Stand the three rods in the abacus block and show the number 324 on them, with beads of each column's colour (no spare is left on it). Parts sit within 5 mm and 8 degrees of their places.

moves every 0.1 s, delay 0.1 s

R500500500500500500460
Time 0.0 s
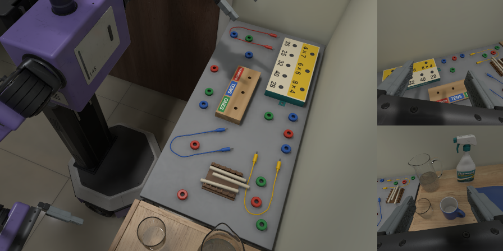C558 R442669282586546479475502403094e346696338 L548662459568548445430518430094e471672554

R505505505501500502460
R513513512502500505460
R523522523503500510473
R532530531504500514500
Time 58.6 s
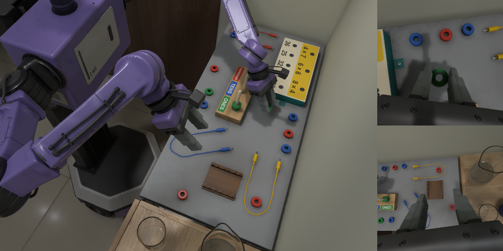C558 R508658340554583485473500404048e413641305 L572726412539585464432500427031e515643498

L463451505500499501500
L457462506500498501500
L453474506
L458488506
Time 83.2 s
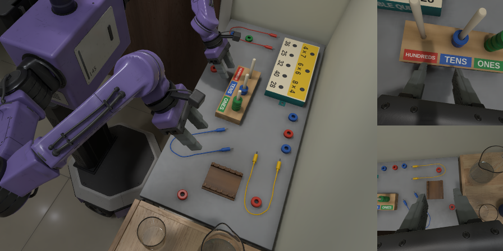C558 R508657340554583485473500404048e413641305 L539727453544586476452500412048e496639535

L481509527500511499500e465508529
L484508521500509500500e485458496
L486507522501508500500e493434480
R500501498 L488506523501506501500e494437476
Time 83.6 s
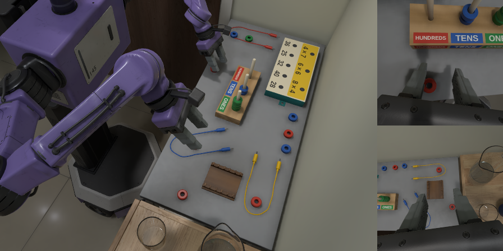C558 R508657341554583485473500404048e413641305 L532730463541586470441500419048e483643547

L489504521500505500500e493452478
L492503516500504500500e496469484
hold
hold
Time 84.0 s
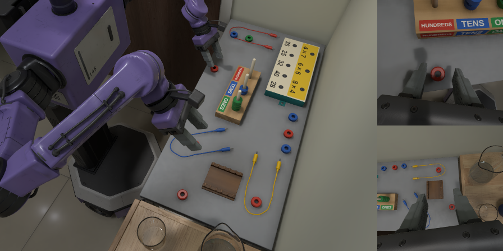C558 R508657341554583485473500404048e413642305 L529732470540586468436500423048e481624539

L500500500
hold
L500500500
L501509499e507509501
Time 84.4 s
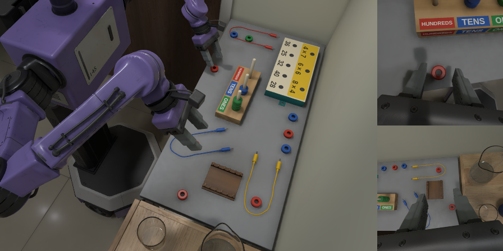C558 R508658340554583485473500404048e413641305 L529732470539586468436500423048e481623539

L503520497e515519502
L504525496
L505524496
L503516498
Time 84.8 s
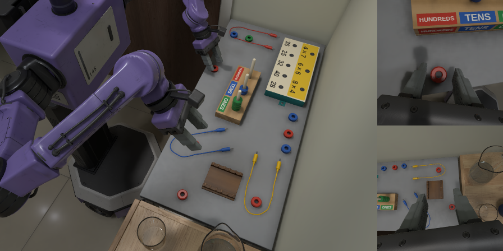C558 R508658340554583485473500404048e413642305 L530738469539586468436500423048e485628539

L502509499
hold
hold
hold
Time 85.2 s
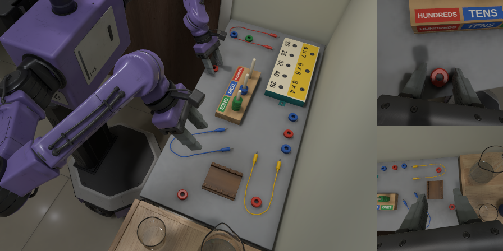C558 R508657340554583485473500404048e413642305 L530741468539586468436500423048e487633540

L500500500500500500460
L499500500500500500460
L499500500500500500460
L500500500500500500490
L500499500500500500490
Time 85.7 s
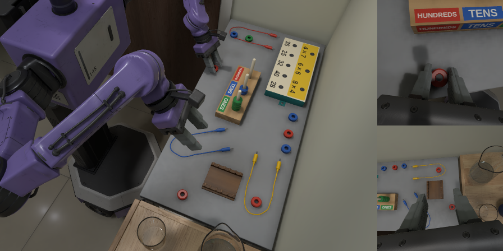C558 R508658340554583485473500404048e413642305 L530741468539586468436500423031e487634540

L502489499500499500490
L504476498500497500500
L512462494500496500500
L522454489500494500500
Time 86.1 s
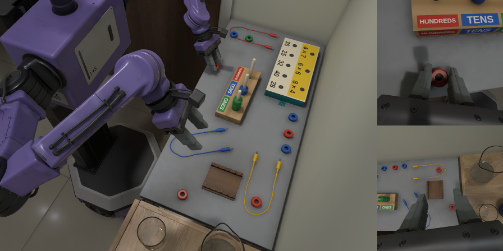C558 R508658341554583485473500404048e413642305 L531737468540586468437500422031e487630539

L531449485500494500500
L536448483500493501500
L538449481500494500500e490450444
L540450479500493499500e493472465
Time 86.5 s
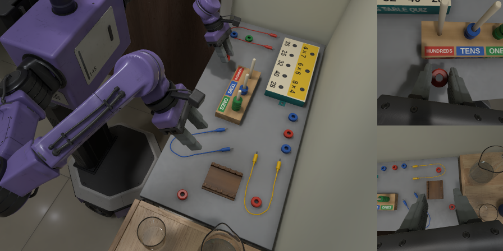C558 R508658341554583485473500404048e413642305 L542720464541587472443500418031e484612525

L543459476499493499500e504495486
L546471476499493500500e516507491
L542485480499495501500e522510488
L533495484499496500500e520509487
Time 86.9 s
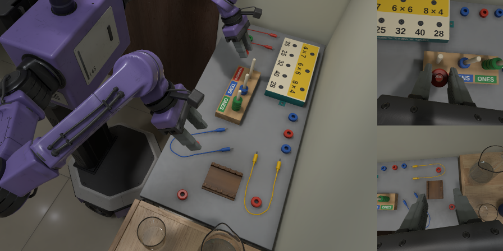C558 R507657341554583485473500404048e413642305 L556707456544586475450501413031e485606516

L520499490e513506490
L510500495e507503494
hold
hold
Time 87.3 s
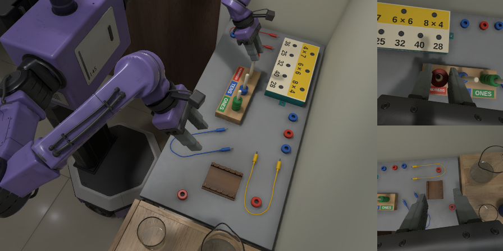C558 R508658340554583485473500404048e413641305 L564706452545586476452500412031e490608512

hold
hold
hold
L500502500
L500505500
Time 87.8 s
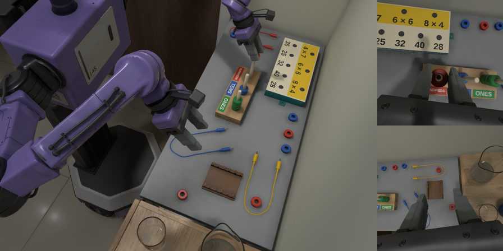C558 R508658340554583485473500404048e413641305 L564706452545586476452500412031e490608512

L500509500
L500513500
L500523500
L500533500
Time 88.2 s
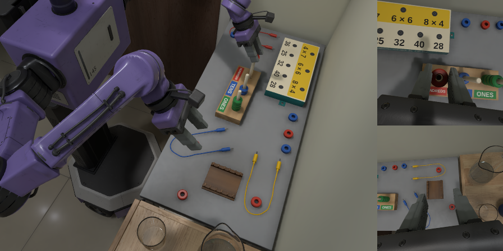C558 R508658340554583485473500404048e413641305 L564709452545586476453500412031e491609511

L501544500
L501550499
L499547499500500501500
L499538500
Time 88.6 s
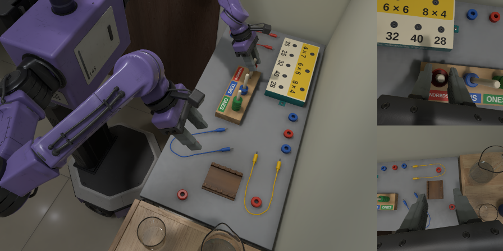C558 R508657340554583485473500404048e413641305 L564722452545586476452500412031e498611501

L500524501
L500514501
L500506500500500499500
hold
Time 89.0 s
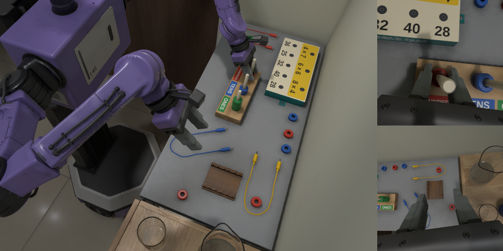C558 R508657341554583485473500404048e413641305 L564733452544586476453500412031e504619503

hold
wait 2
L499500500500500500517
hold
hold
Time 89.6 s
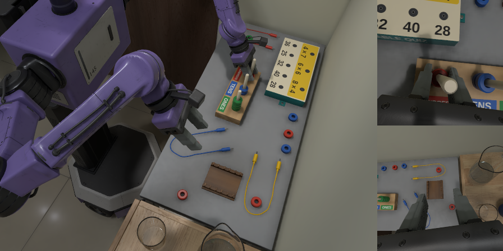C558 R508658340554583485473500404048e413641305 L564733452545586476453500412031e504620504

L500500500
hold
hold
hold
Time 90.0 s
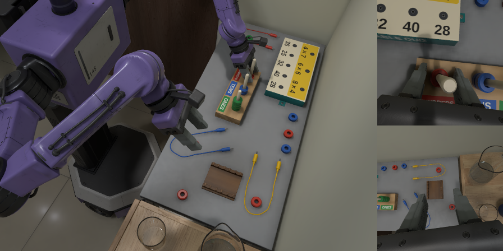C558 R508658340554583485473500404048e413641305 L564733452545586476453500412048e504620504

hold
L495496503
L485489508
L471482506500502500500e481482516
L457478498500505500500
L448479485500510500500
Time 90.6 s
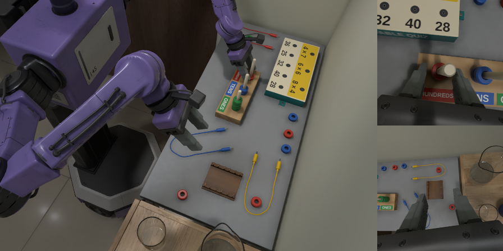C558 R508658340554583485473500404048e413641305 L560730454545586476452500412048e501618507

L445482473500513501500
L445485464500515501500
L445487460501516501500
L447489457501517501500
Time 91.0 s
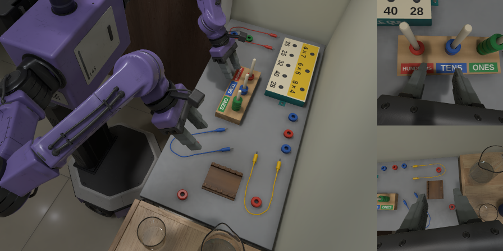C558 R508657341554583485473500404048e413642305 L542724446541586470441500419048e494612510

L449491454500517501500e499490476
L454495449500517501500e505494469
L458501444500517500500e510499462
L465507441500517501500
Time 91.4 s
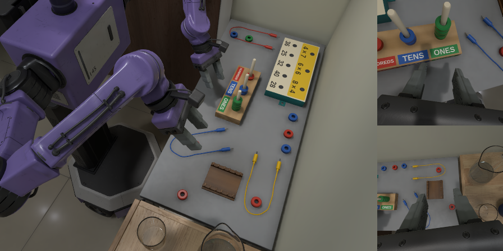C558 R508657341554583485473500404048e413641305 L525720431534587463426500432048e494608503

L472511438500517501500
L478514436499517501500
L482517435499517501500
L484519435499517501500
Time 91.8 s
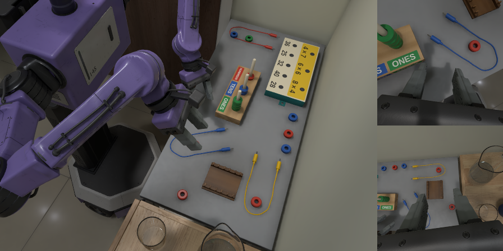C558 R508658340554583485473500404048e413641305 L514723410526587458415501448048e498610486

L486519437500516500500e499516440
L488517444499514500500e494514445
L490513456499511500500e491511456
L494508471499508500500e493508472
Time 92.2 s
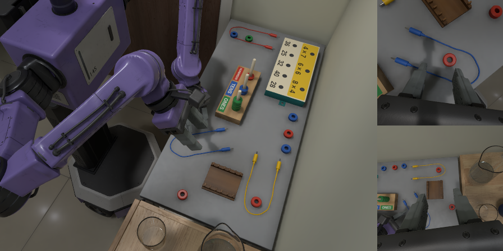C558 R508658340554583485473500404048e413641305 L509730389517587454406500465048e499616466

L497504485
hold
hold
hold
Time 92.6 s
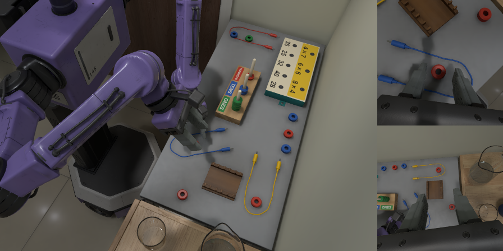C558 R508658340554583485473500404048e413642305 L508732382514587453404500472048e497617459

hold
L501511498
L501522496
L502527494
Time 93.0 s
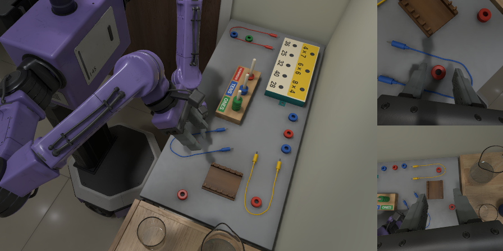C558 R508657340554583485473500404048e413642305 L508733381514587453404500472048e498618459

L502523494
L501514496
L500507498
L500502500
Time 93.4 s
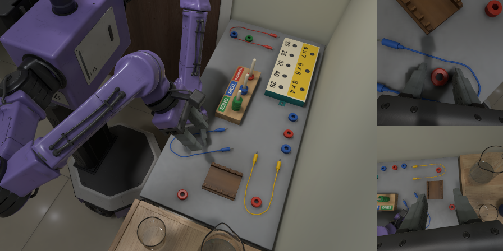C558 R508658340554583485473500404048e413642305 L508741380514587453404500472048e503627457

hold
hold
L500500500500500500460
L500500500500500500460
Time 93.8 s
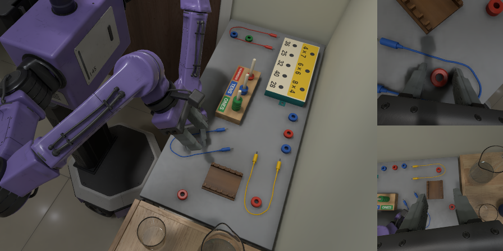C558 R508658340554583485473500404048e413642305 L509741380514587453404500472048e503628457

L499500500500500500460
hold
L500498501
L502487503500498500500
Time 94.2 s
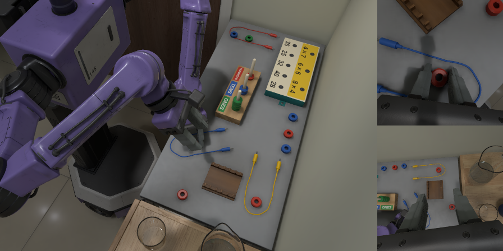C558 R508658340554583485473500404048e413642305 L508742379514587453404500472032e503628457

L506474507500496500500
L514464518500494500500
L523460530500493500500e475456518
L530459539500492500500e476457526
